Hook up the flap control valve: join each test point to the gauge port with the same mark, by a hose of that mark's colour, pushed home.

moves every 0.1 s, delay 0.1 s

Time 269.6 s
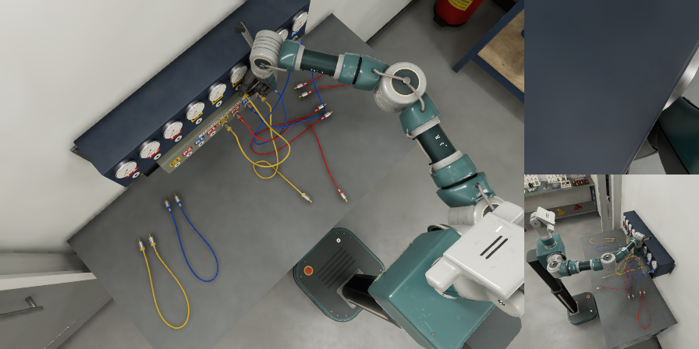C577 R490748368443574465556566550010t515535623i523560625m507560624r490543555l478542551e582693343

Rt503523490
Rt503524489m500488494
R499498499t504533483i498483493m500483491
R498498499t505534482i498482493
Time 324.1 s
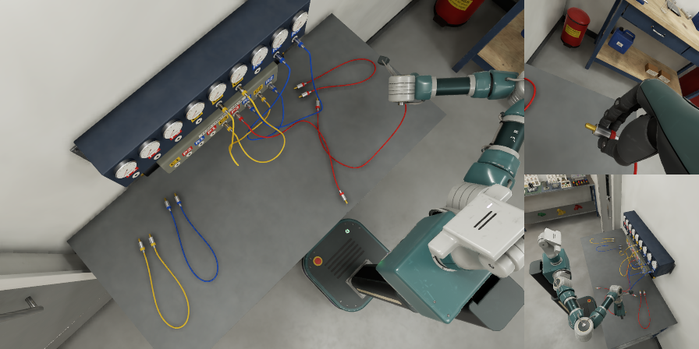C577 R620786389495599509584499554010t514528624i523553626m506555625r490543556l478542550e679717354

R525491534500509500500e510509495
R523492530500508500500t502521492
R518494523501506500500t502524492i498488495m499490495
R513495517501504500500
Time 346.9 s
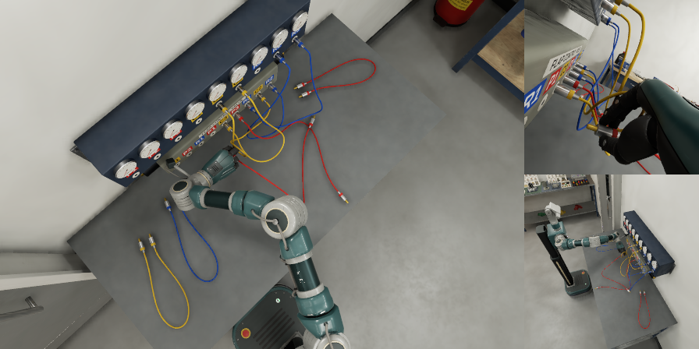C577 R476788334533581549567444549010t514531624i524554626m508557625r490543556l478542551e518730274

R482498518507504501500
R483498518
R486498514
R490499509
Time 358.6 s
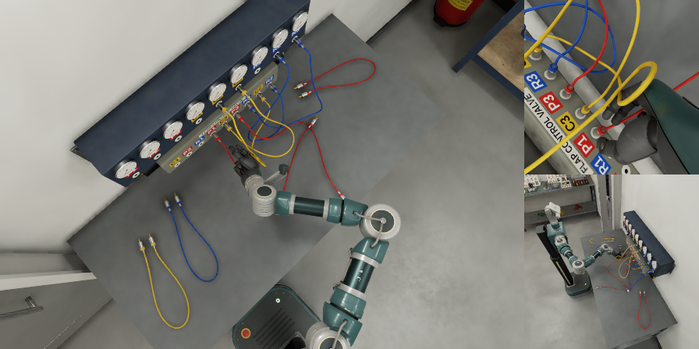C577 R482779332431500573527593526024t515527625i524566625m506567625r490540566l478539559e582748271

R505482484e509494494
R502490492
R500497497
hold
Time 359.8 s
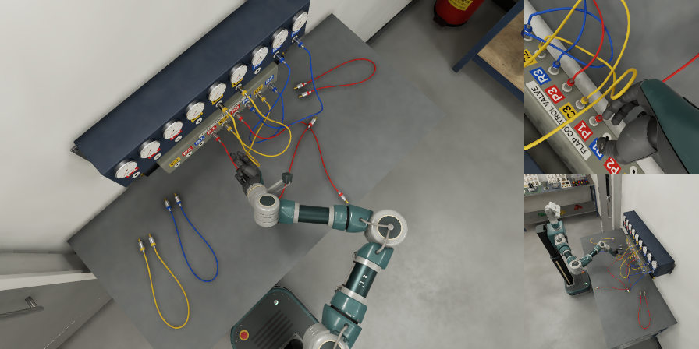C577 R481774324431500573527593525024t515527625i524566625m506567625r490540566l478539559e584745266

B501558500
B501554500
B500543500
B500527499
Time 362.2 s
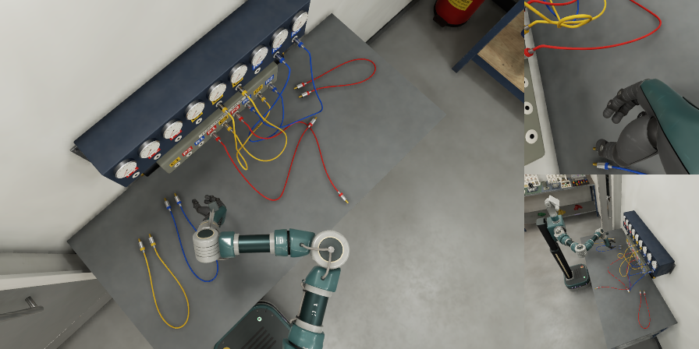C577 R454789293437558552576560526030t515524625i524569625m506570625r490540566l478539559e547742254

R479518497490491473500e448493508
R478517498490490473500e447494505
R478518499490490473500
R477519500489491473500
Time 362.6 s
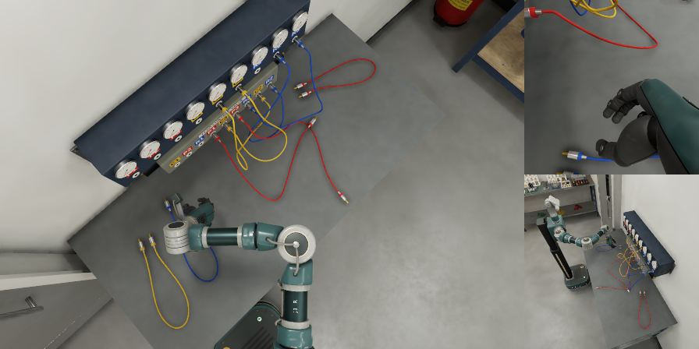C577 R446797291458584535590532531030t515524625i524569625m506570625r490540566l478539559e526738257

R475522502488491474500
R473526503488491475500
R473527506490492478500
R474528509492494483500
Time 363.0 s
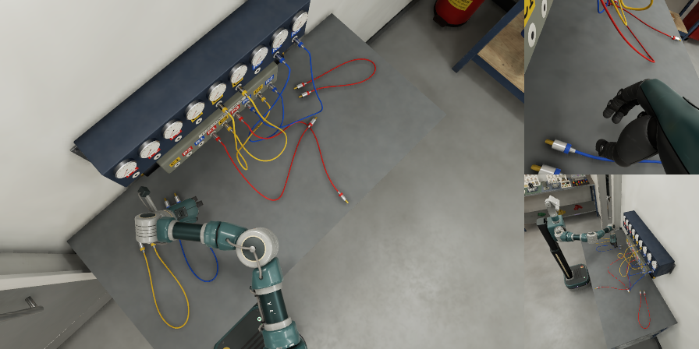C577 R437808292488598517592505539030t515524625i524569625m506570625r490540566l478539559e501740255

R480523510496496491500
R487518509
R494509505
R498503502
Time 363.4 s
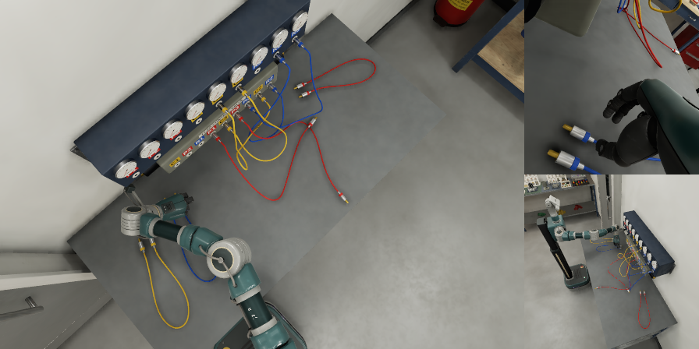C577 R430817296499599511590496544030t515524625i524569625m506570625r490540566l478539559e483747249

R500499499501500500500
hold
hold
R497506504
R495513510500499500500
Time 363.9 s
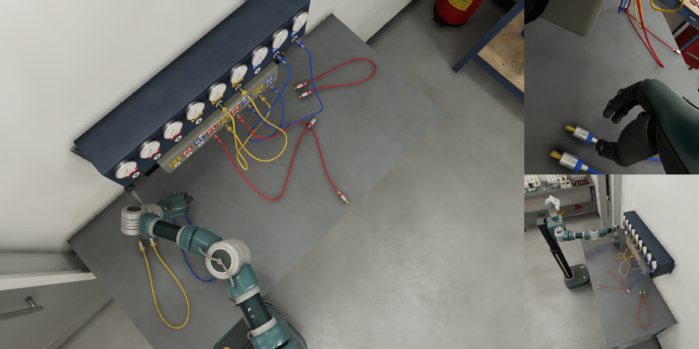C577 R430817296499599511590496544030t515524625i524569625m506570625r490540566l478539559e481748248

R494519510
R496518507
R499517502
R501514500
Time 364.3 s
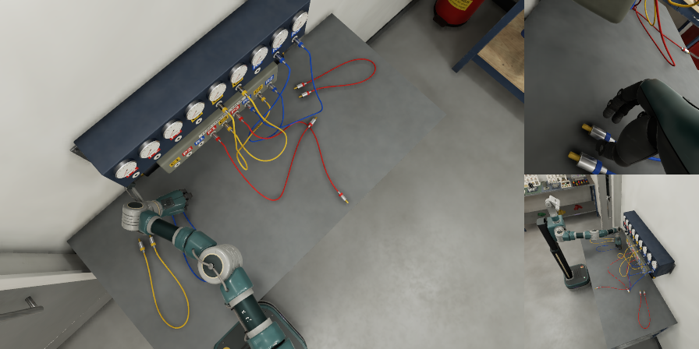C577 R428824300499599511589496544030t515524625i524569625m506570625r490540566l478539559e476754244

R500511498
R500508498
R501508498t500499500
hold
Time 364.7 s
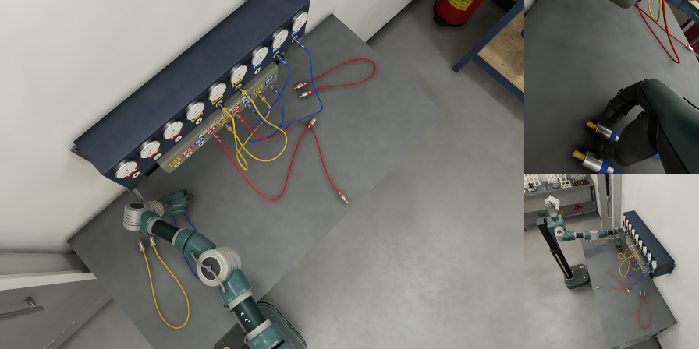C577 R427827300498599511589496544029t515526624i524569625m506570625r490540566l478539559e474756243

Rt500498500
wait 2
Rt500503500i500495500m500495500
hold
Ri500494500
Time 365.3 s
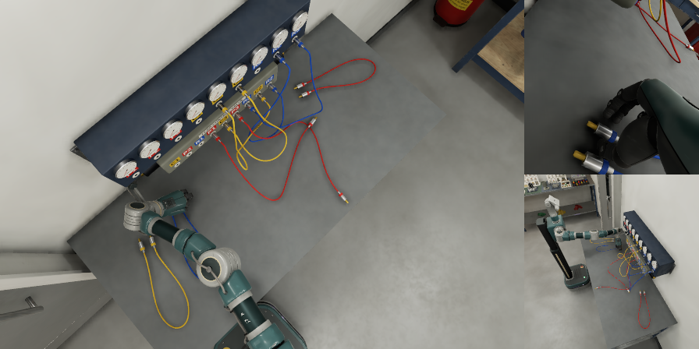C577 R427827300498599511589497545028t515525624i524568626m506569625r490540566l478539559e474757243

Rt501503501i500494500m500496501
Ri500494500m500496501
Rt501504500i500494500m500495500
Rt501506500i500494500m500494500
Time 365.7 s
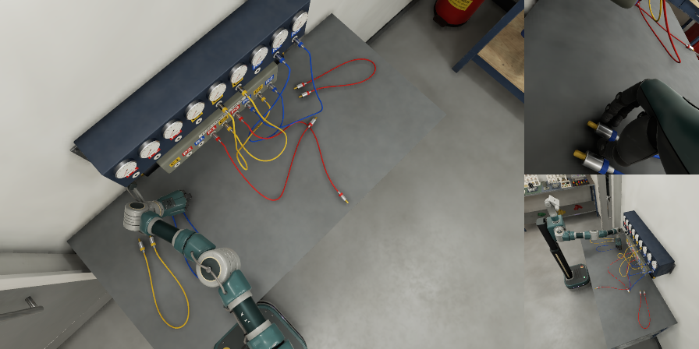C577 R427827300498599511589497545020t514526625i524560626m506563626r490540566l478539559e474757243

Rt500507500i500494500m500495500
Ri500494500m500495500
Rt501502499i500499499m500495500
Rt501505499i499496499m500499500
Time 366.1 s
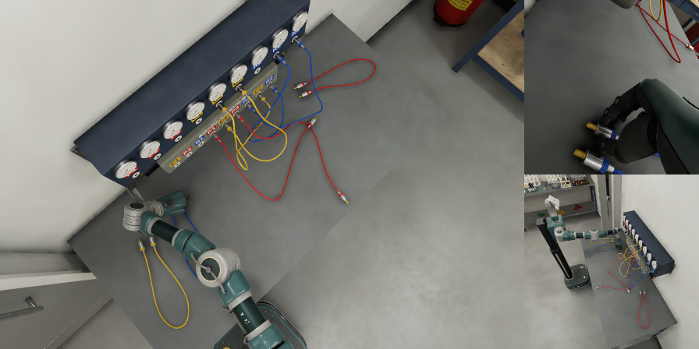C577 R427827300498599511589497545013t514528625i524555627m506557626r490540566l478539559e474757243

Rt502517496i498492497m500496498r500500499l501500499
Rt503528491i497488495m500493495r500500497l501500497
Rt504535487i496485494m499488494
R503504499t504533488r500500497
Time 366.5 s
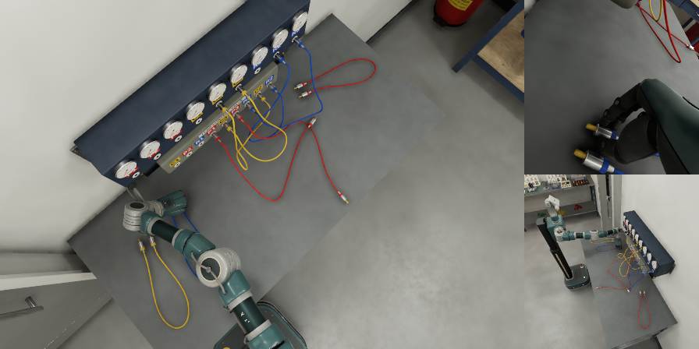C577 R427827300498599511589497545011t514528625i524553626m506555625r490540565l479540558e474757243

R504497499i496485493r500500497l500500498
R507488497i497484493m500488494l500500498
R511478493m500488493r500500497l501501498
R517468491502499498500r500500497l501501498
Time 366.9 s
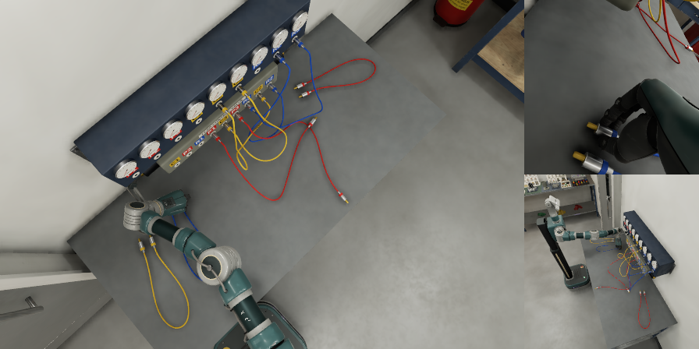C577 R428826300499599511589496544010t514530625i523554626m506556625r490540561l479540555e476755244

R525462492503497495500
R531461497505495491500m498486493r500501498l500500498
R534462502507494489500
R534466506508493487500
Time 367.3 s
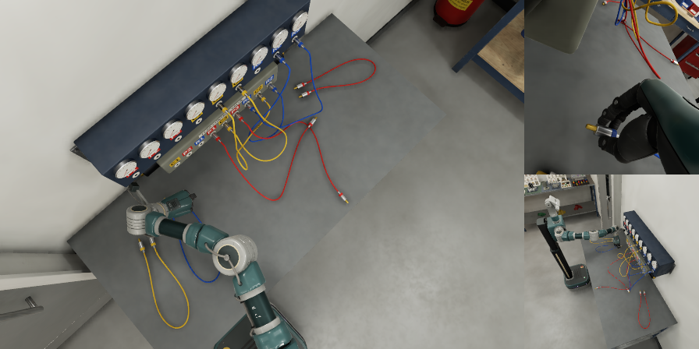C577 R437812299504599515587489547010t514530625i526553626m506557625r491540558l479541553e488744251

R533469509509492487500t505531487r499501499l500501499
R533472511509492486500
R534474513510492487500
R535475517510493488500m501487493r500501499l500501499
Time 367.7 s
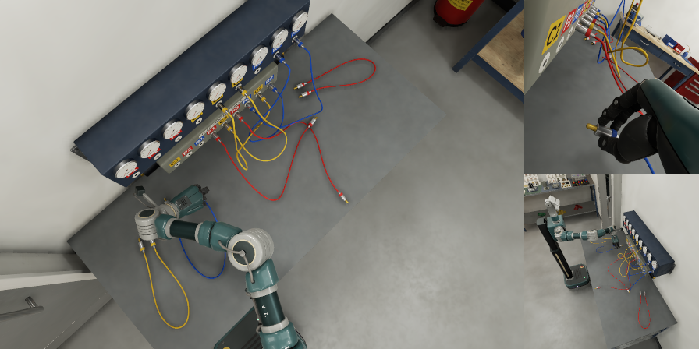C577 R451800303519594528578468554010t514530625i526553626m504556625r490541557l479541552e498736254

R536476521509493489500
R533479524508494490500
R527484526506496493500
R517490525504498496500
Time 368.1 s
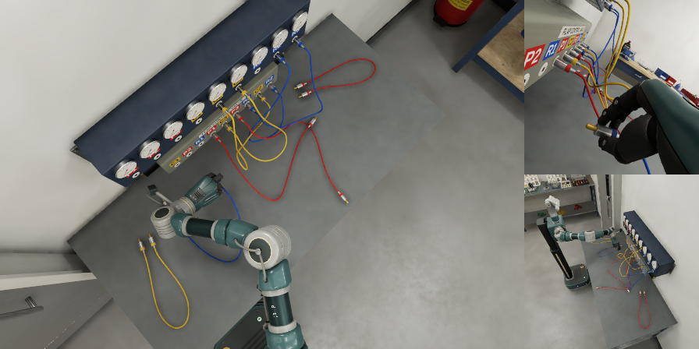C577 R465790312529586542566450556009t514530625i526553626m507556625r490542556l478542551e508730255

R506497522
R500501514t506531488i494484493r500501500
hold
hold
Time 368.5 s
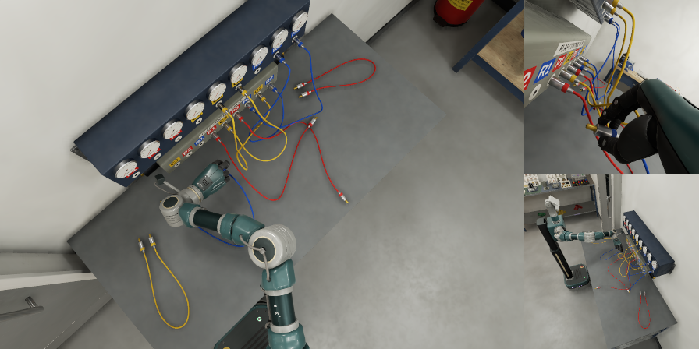C577 R470788321532584545563446555009t514530625i526553626m507556625r490542556l478542551e510730255

R500499498
hold
R499500499
R495499503504503501500t507532487i492484492
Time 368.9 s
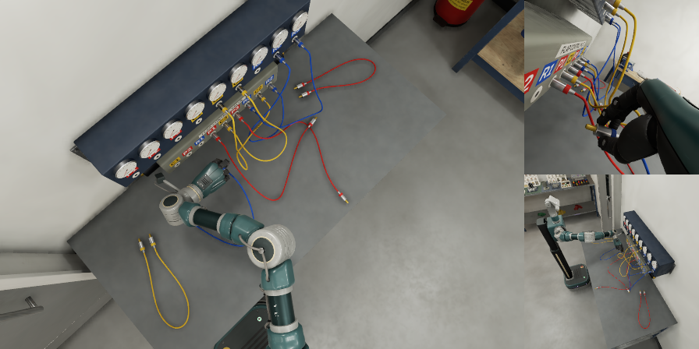C577 R469788322531583545563446555009t514530625i527553626m507556625r490543556l478542551e509730255

R490498509507506502500
R485498515509508502500
R483498518508508502500
R482498519506505501500
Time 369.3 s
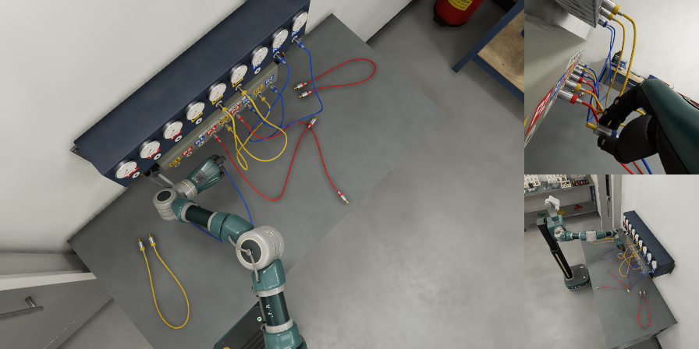C577 R465788327534580550569443545010t515530625i525554626m507556625r490543556l478542551e502733254

R482498518
R486498513501500500500
R490498508
R494498505
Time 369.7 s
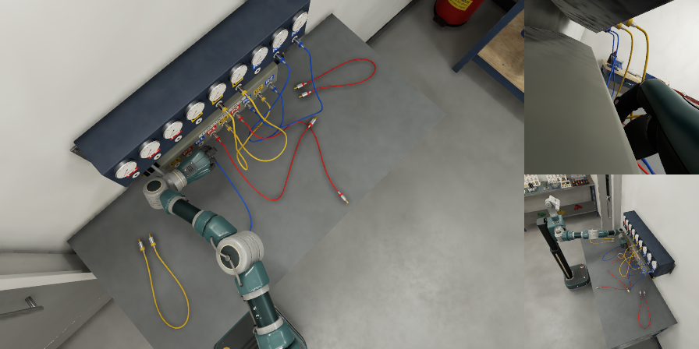C577 R459787334535579551571442541010t516530625i524554626m507556625r490543556l478542551e490739251

R496499504
R496500503
R497499501
R498499500
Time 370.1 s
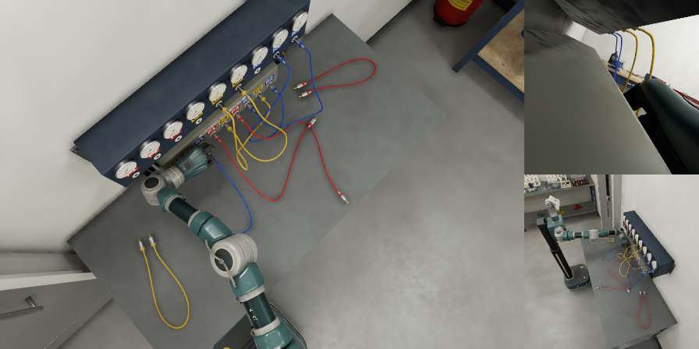C577 R457788336535579551571442541010t514530625i524554626m507556625r490543556l478542551e486742250

hold
hold
hold
hold
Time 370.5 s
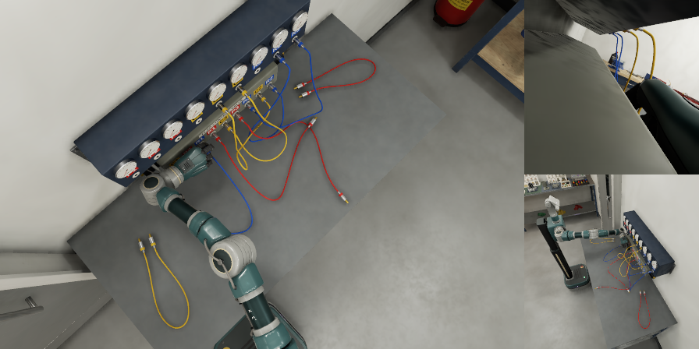C577 R456788336535578551570442541010t514530625i524554626m507556625r490543556l478542551e485743249

R499498500t508541480i494479489m498483490
R498497501t509543479i494478489m498482490
R497498501t509543478i494477489
R495499501t510543478i494478489m498481489
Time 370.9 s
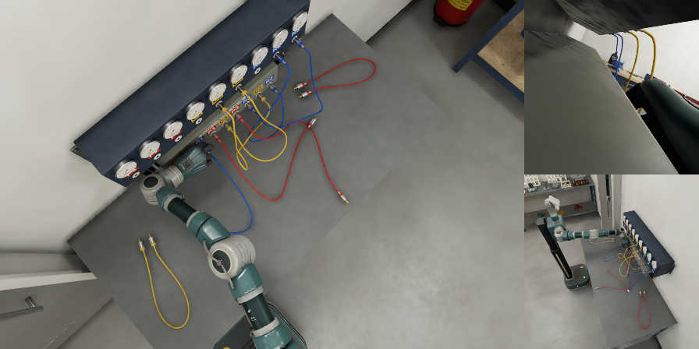C577 R456787337535578551570442541009t513530625i524553626m507556625r490543556l478542551e484743249

R495500501
R495500501
R496500501
R496500501
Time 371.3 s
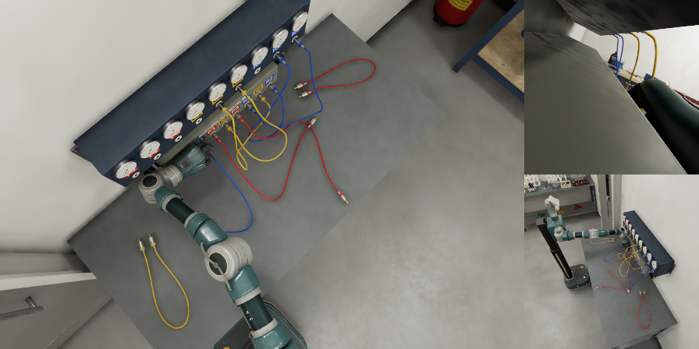C577 R455787337535578551571442541009t512531624i523553626m506556625r490543556l478542551e482745248

hold
hold
R498500500t509534486i496482492m499485492
R499500499t503512497i499494498m500495498
R500500499t500499500i499501500m501500500
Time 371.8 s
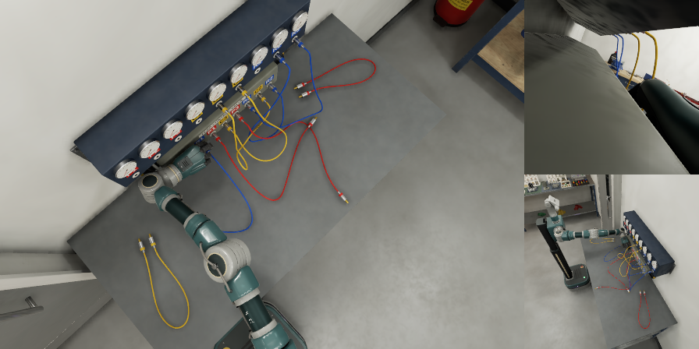C577 R455787337535578551571442540009t512531624i524553626m505556625r490543556l478542551e481746247

Rt500499500i499501500m501501500
Rt501498500i499501500m500501500
R501499497501499501500t501498499i499501499m500501499
R504499493505496503500t501495500i499506499m501504499r500499501l500499501
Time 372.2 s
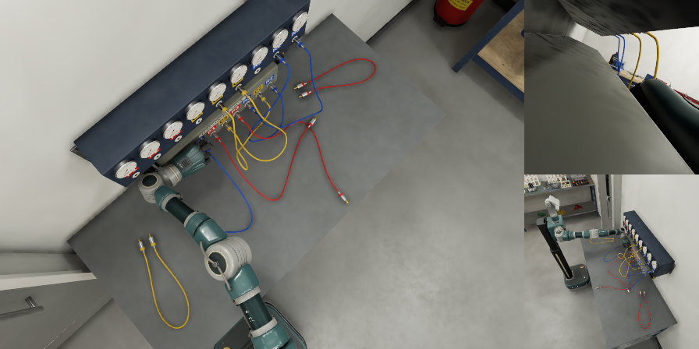C577 R455788338535578552570442541014t511529625i524556627m505559626r490543556l478542551e481745248

R508499489511492505500t502494500i500513498m501510499r500498504l500500503
R513500486517489512500t502498500i500514498m501510499l500499504
R514501486519487518500t502501500i500507500m500505500r500499507l501498506
R512502487517488525500i500500501m500500501r500499505
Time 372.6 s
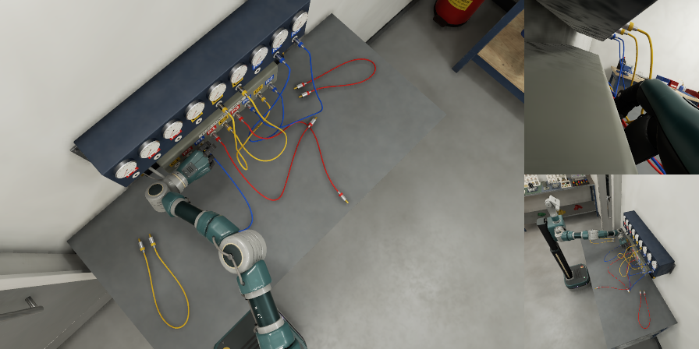C577 R457788335523573565571442540029t513524624i523568625m506568625r490541559l478542553e494738253

R509502490514490529500m500498501r500500504l500499502
R507501493511493532500t501501500r500500502l500500502
R506502495507495532500r500500502
R505501497504496533500
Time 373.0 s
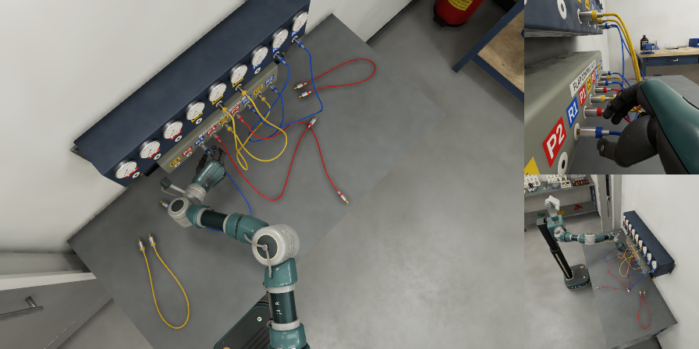C577 R460788332488560579584464541027t514526624i523568626m506568626r490540565l478540558e514735257

R505501497502497534500l500499501
R504501498500498534500
R503502498498498534500
R503502499497498534500e532506496
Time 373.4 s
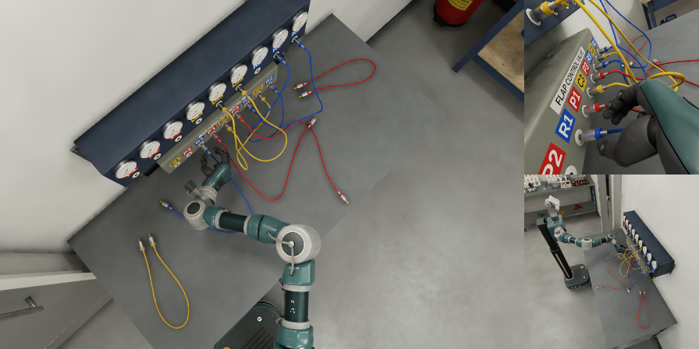C577 R461788332460545580590504544026t515526624i523568626m506567626r490540566l478539560e529738257

R503502499496498534500
R502501499495498533500
R502502499494498533500
R502502499493497533500
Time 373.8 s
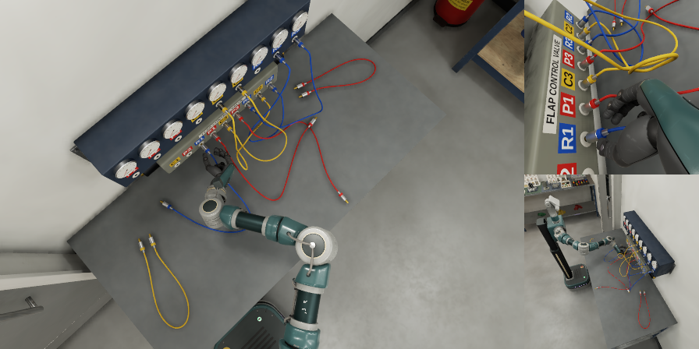C577 R461789332441526577577546544026t515526624i523568626m506567626r490540566l478539560e540741255

R502502499493497532500
R501501498493498528500
R500502498494499521500l501500500
R500501498497499512500
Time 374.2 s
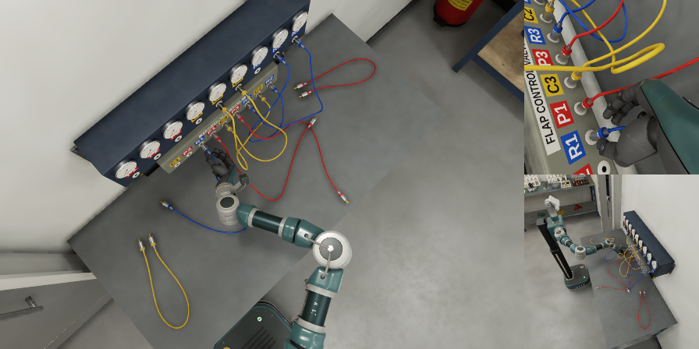C577 R461789332432505573548578540026t515526624i523568626m506567626r490540566l478539560e551745252

R500500499
hold
R500499499500500500500
hold
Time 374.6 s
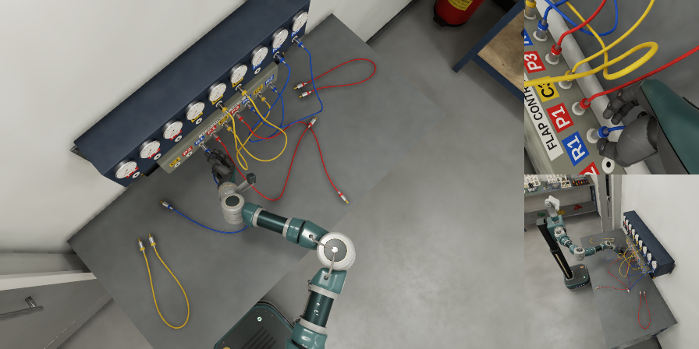C577 R461789332431500572539584537026t515526624i523568626m506567626r490540566l479539560e553746252

Rt501513500i498491500m498489500
hold
Ri498491500m498489499
Ri499493499
hold
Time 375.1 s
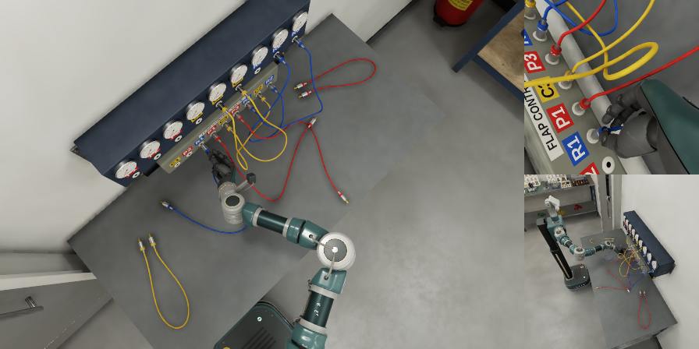C577 R461789332431500572539584537005t516538624i521559626m504557626r490540566l479539560e553746252

Rm500499500
Ri500499500m500498500
hold
Rt499501500m501497500
Rt499502500
Rm501497499
Rt498503499
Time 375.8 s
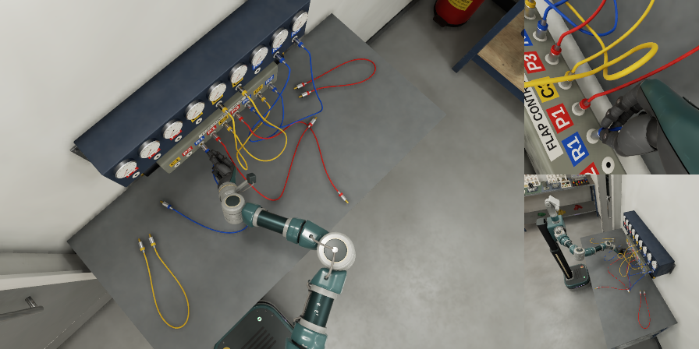C577 R462789332431500572539584537001t516539625i521554625m505554626r490540566l479539560e553746252

Rm500498497
Rt498503499m499498497
R498498500t498504498m499498496
R497498501m499497497
R496497502
R495497503
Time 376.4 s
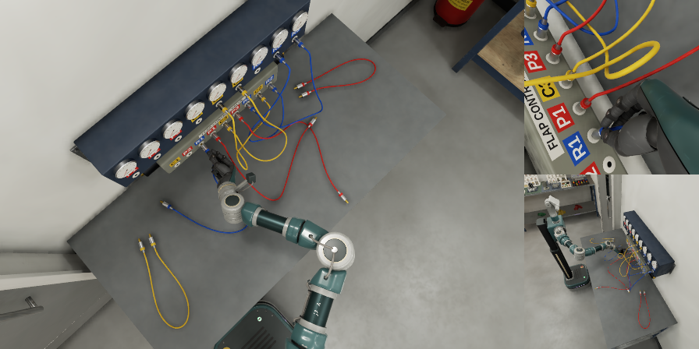C577 R461789332431500572539584537000t515540624i521554625m503555623r490540566l479539560e552746252

R493497504
R492497505
R491497505t499499501m501500503
R489497506t498498502m502497503e490497503
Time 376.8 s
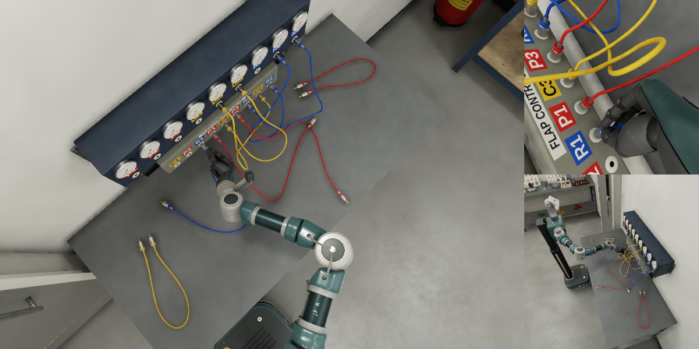C577 R460789333431500573540584537000t515540624i521554625m503554622r490540566l479539560e551746252

R487496507t498498502i501501501m502495502e488496504
R486495509m502497502
R484495510t496504499i501501501m502501504
R484494511t495507497m501505505
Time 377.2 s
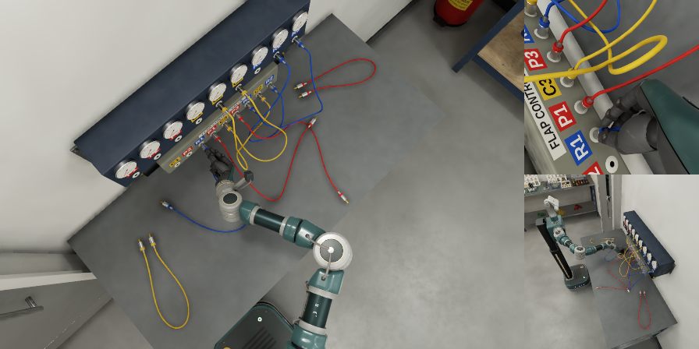C577 R460789333431501573540584536001t516536626i521555626m505550623r490540566l479539560e549745253

hold
R487493509t495506496i499498498m497509503
R492494506t495508495i498500499m496513505
R497496501t495509495i497501499m495517507
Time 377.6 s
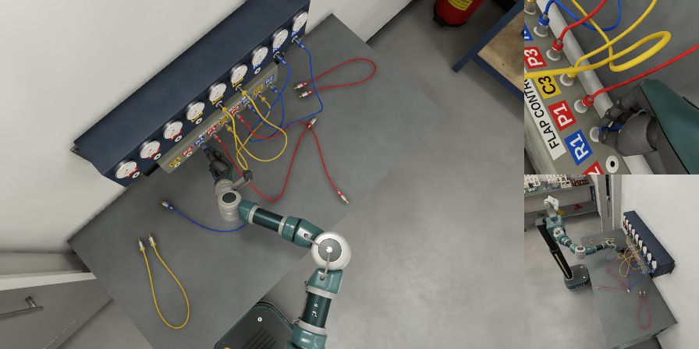C577 R459789334431501573540584536001t516537625i522555626m505550622r490540566l479539560e548745253

R501499498t496510496i498497498m494515507
R502500497t498508498i499493497m497512506
Rt500505500i501490497m500510505
R499501499
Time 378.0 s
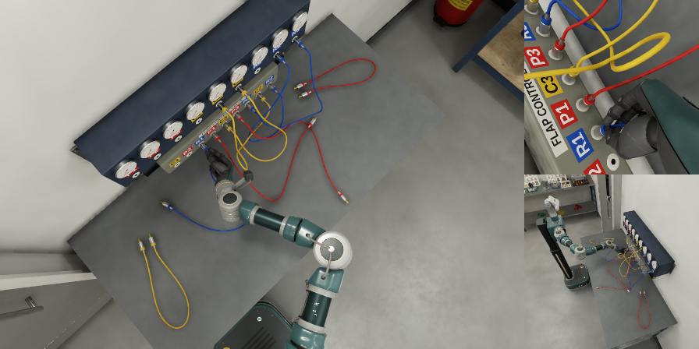C577 R459788333431500572539584537000t511542622i519558625m501556624r490540566l479539560e550746253

Rt501498502i502497501m503492498
Rt502498502i502497501
Rt503497501
Rt504499500i501501500
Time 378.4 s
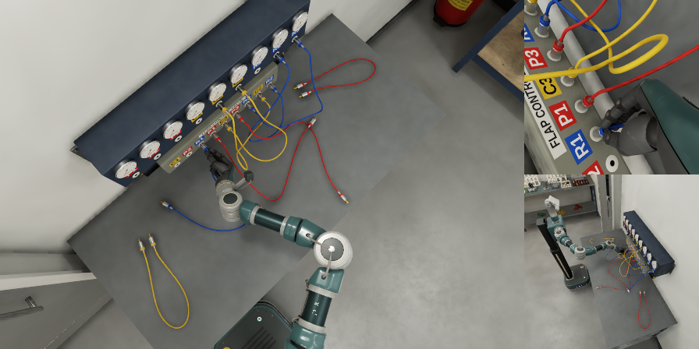C577 R460789333431500572539584537001t511539625i521553626m503558627r490540566l479539560e550746253

Rt504497499i502507500m503501499
Rt503491498i502513499m502508498
Rt501489499i501513499m502512498
Rt500492500i500508500m502510499
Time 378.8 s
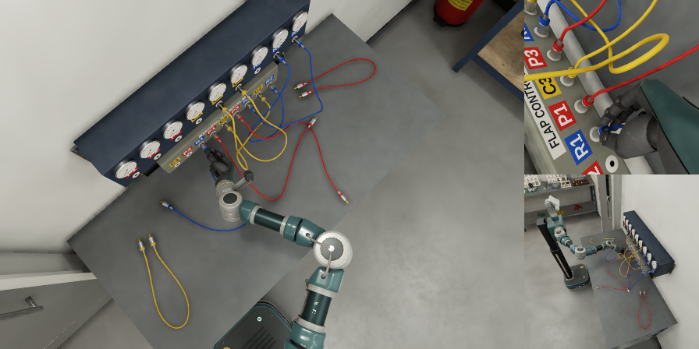C577 R460789333431500572539584537009t515535624i524558626m506559625r490540566l479539560e550746252

Rm501504501r499500500
Rm500499501
R503498497
R509495493
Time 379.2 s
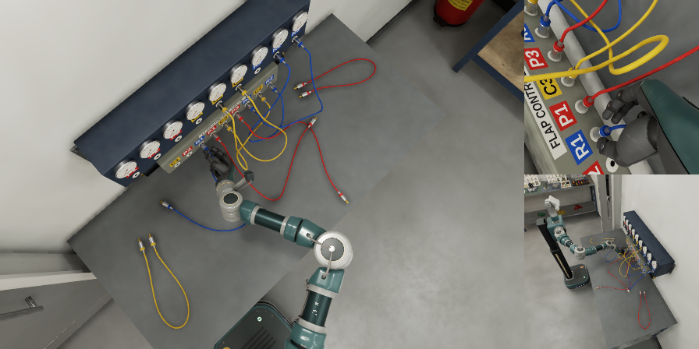C577 R460789333431500572539584537025t515527624i524566626m507568625r490540566l479539560e551746252

R512491483500498497500
R510487468498495492500
R501488461496491485500r501500500
R489494463495488479500e500487499
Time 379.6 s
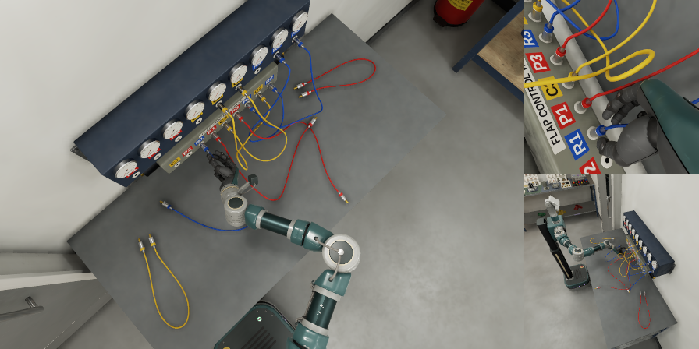C577 R464786327429504570542583538025t515527624i524566626m506567626r489540566l479539560e557745250

R479502471495485476500
R475506478495484475500
R476508482494485475500
R477507483495485475500
